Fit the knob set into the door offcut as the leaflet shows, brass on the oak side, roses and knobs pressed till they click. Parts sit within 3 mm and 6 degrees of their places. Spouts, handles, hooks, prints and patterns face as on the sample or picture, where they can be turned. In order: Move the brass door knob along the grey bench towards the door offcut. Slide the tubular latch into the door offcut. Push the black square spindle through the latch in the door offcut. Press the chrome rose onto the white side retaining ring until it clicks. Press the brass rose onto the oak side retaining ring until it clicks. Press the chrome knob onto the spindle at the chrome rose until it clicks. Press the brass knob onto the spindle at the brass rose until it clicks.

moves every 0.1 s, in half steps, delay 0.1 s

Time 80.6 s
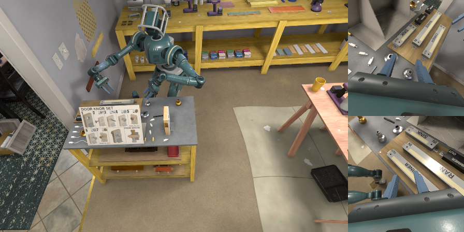C551 R351789547561571464449500414039e337771632 L430780524433564463452500588050e540770556

B506491579
B506491580
B505491580
B505491579
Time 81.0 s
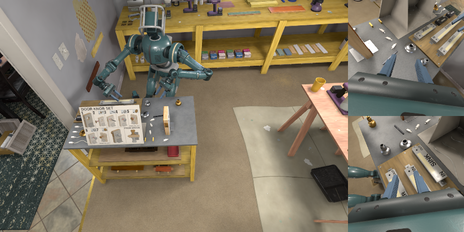C551 R375789526568571480471501404039e342771605 L457781523444564448432500574050e557770580

B505491576
B505492572
B505492567
B505493562
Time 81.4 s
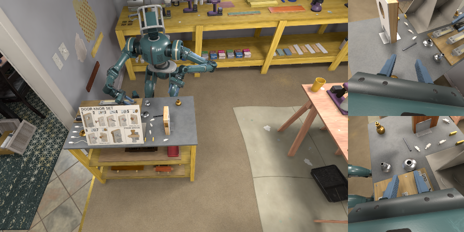C551 R399789513570571494491501400039e348771587 L480781527456564438419500558050e565770600

B504494555
B503494547
B502495538
B502497528
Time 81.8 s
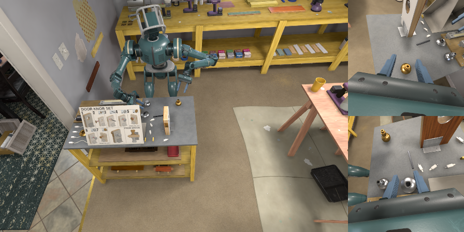C551 R422789506570571507510500400039e360771568 L499781535468564431409500542050e569770624

B501498519
B501499509
hold
hold
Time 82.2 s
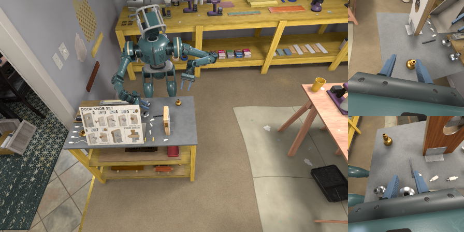C551 R429789505570571511515500401039e362771565 L504780538471564429407500538050e570770628

hold
hold
R512524496500502500476
R524552492500504500500
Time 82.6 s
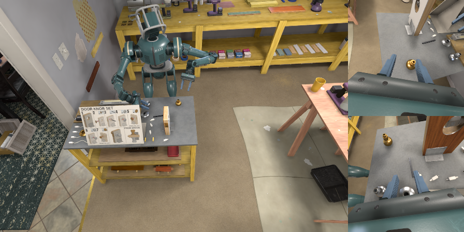C551 R429789505570571510514500401039e363772565 L504781538471564429407500538050e570770628

R532572490500504500500
R535576486498504499500
R530568490498504499500
R522556495
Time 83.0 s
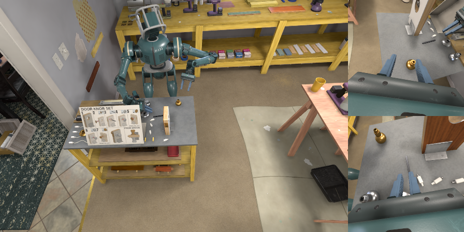C551 R436805503570571508512500401015e368777566 L504781538471564429407500538050e570770628

R517546499
R514538500
R507522500
R501508498
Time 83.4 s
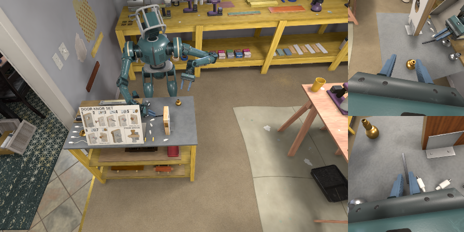C551 R439814502571570508511500401015e371780567 L504781538471564429407500538050e570770628

hold
hold
hold
R502502501
R502506501
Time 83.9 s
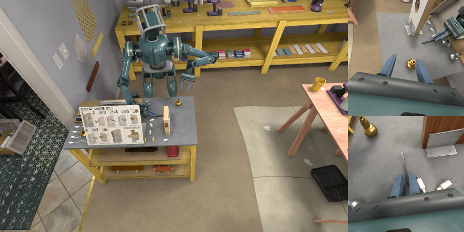C551 R439815502570571508511500401015e371780567 L504781538471564429407500538050e570770628

R502510501
R500510500
R500508500
R502508501
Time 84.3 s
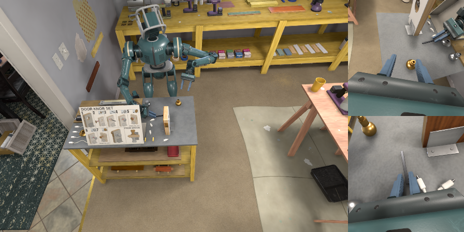C551 R439817502570571507511500401015e372780567 L504781538471564429407500538050e570770628

R502510501
R500510500
R500500500
hold
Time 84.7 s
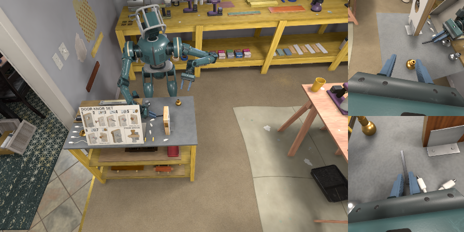C551 R440817502571570507511500401015e372781567 L504780538471564429407501538050e570770628

hold
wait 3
R500500500500500500485
hold
hold
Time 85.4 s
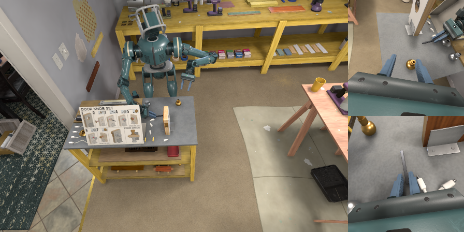C551 R440817502570571508511500401008e372781567 L504781538471564429407500538050e570770628

hold
hold
hold
R496474500
R491448499499500502500
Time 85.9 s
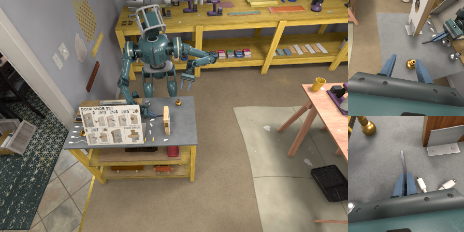C551 R439816502570571508511500401007e371780567 L504781537471564429407500538050e570770628

R491430499491498499500
R494428499483498497500
R496428500473498495500
R497428498467498493500
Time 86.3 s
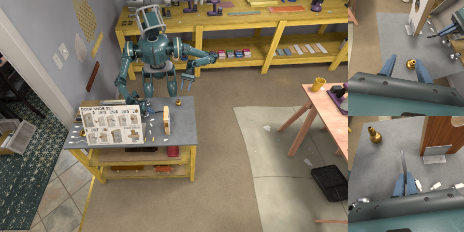C551 R438802502571570502512491401007e367777566 L504781537471564429407500538050e570770628

R497430501465496492500
R498430499463496491500
R497430498462498493500
R496430500462498493500
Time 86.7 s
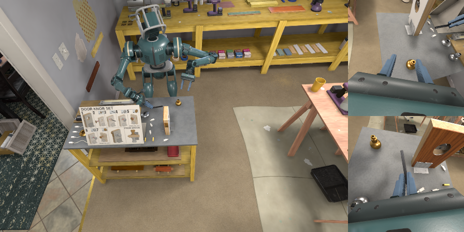C551 R437785502575564482512460409007e357777569 L504781538471564429407500538050e570770628

R497432498463496491500
R499440494465496492500
R499454487464498494500
R497468482462498493500
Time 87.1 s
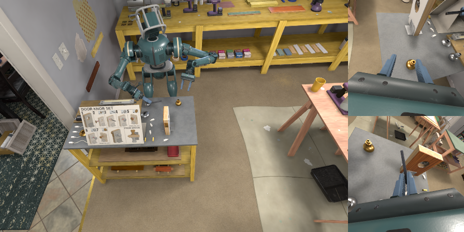C551 R437772500579553467512436424007e353776571 L504781538471564429407500538050e570770628

R497482475463498491500
R497496470462498493500e505530510
R498514461464498494500
R499526457464498494500
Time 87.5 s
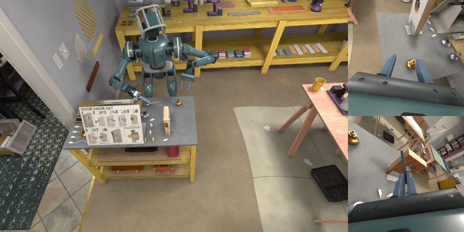C551 R436771494582537456509417446007e353782573 L504781538471564429407500538050e570770628

R498532454462498493500
R496536453462498493500
R499538452462498493500
R499536452464498494500
